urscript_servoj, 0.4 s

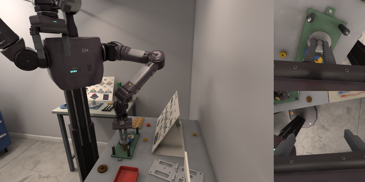R joints 170 31 -121 117 -81 65 125, 334 -137 605, 0 0 -100, 59 -81 0, 110. L joints 80 34 -125 117 -56 -25 133, 296 134 100, 0 1 -100, -57 -82 0, 15. Torso joints 937. Base. Camera 962 -231 622, -78 56 -30, 60 80 -5
servoj([2.9663, 0.5430, -2.1093, 2.0352, -1.4099, 1.1374, 2.1825]) # right
rq_move(0) # right
servoj([1.3979, 0.5932, -2.1841, 2.0389, -0.9776, -0.4330, 2.3271]) # left
rq_move(219) # left
set_torso([0.937])
set_base([0.000, 0.000, 0.0000])

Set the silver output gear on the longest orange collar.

servoj([1.3849, 0.5871, -2.1860, 2.0223, -0.9671, -0.4375, 2.3172]) # left
rq_move(255) # left
set_base([0.000, 0.000, 0.0003])
